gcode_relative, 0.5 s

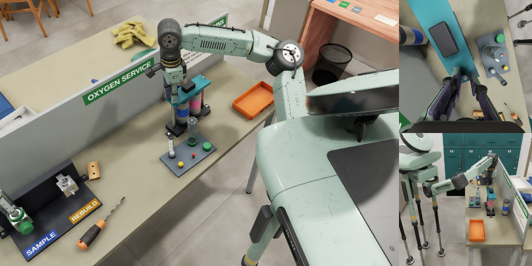R 616 298 192, 0 0 -100, -99 -14 0, 19. Base. Camera -168 407 961, 61 -16 -78, -23 -97 3

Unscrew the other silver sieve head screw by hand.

G91 G1 X0.5 Y0.1 Z0.1 A0.0 B0.0 C0.0 S0.1
